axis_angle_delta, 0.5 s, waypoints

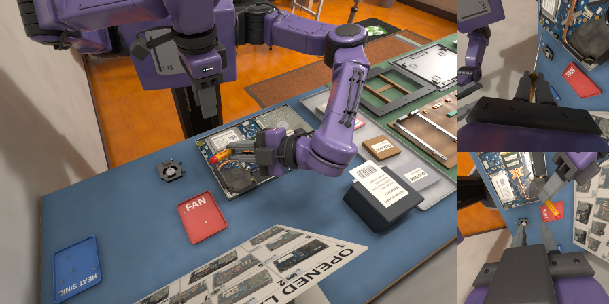R 473 59 1079, 0 0 -100, 96 29 0, 32. L 505 110 959, -45 -80 -39, 61 4 -79, 15. Base. Camera 848 76 1390, -62 4 -78, 11 99 -4

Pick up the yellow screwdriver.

right position: -1.1 4.4 1.7; rotation: -0.09 0.05 -0.99 1.2
left position: -3.3 0.4 2.7; rotation: -0.75 -0.62 -0.23 50.0; gripper: 0.0
base: 0.0 0.0 0.0
